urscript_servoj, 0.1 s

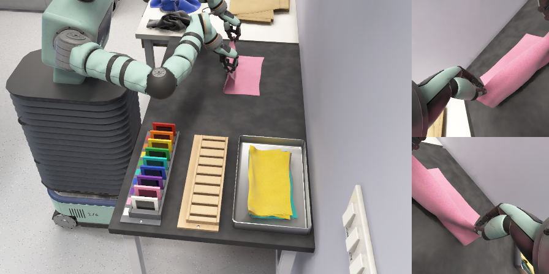R joints 92 46 -62 104 88 -109 111, 583 -60 87, -3 0 -100, 100 -1 -3, 0, tips 14 41 102, 14 52 104, 6 37 53. L joints 93 61 -65 110 89 -97 101, 584 136 95, -4 0 -100, -100 0 4, 0, tips 14 -44 102, 14 -56 105, 6 -38 53. Torso joints 136. Base. Camera 621 -1311 973, -7 71 -70, 100 9 0
servoj([1.6106, 0.7953, -1.0816, 1.8238, 1.5297, -1.8961, 1.9311]) # right
rq_move(255) # right
set_thumb([0.014, 0.041, 0.102]) # right
set_index([0.014, 0.052, 0.104]) # right
set_middle([0.006, 0.037, 0.053]) # right
servoj([1.6249, 1.0585, -1.1419, 1.9201, 1.5575, -1.6909, 1.7684]) # left
rq_move(255) # left
set_thumb([0.014, -0.044, 0.102]) # left
set_index([0.014, -0.056, 0.105]) # left
set_middle([0.006, -0.038, 0.053]) # left
set_torso([0.136])
set_base([0.000, 0.000, 0.0000])

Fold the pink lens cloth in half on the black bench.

servoj([1.6024, 0.7798, -1.0785, 1.7772, 1.4957, -1.8712, 1.8963]) # right
set_thumb([0.015, 0.051, 0.097]) # right
set_index([0.015, 0.041, 0.100]) # right
servoj([1.6115, 1.0337, -1.1364, 1.8641, 1.5245, -1.6593, 1.7142]) # left
rq_move(253) # left
set_thumb([0.014, -0.047, 0.100]) # left
set_index([0.014, -0.050, 0.103]) # left
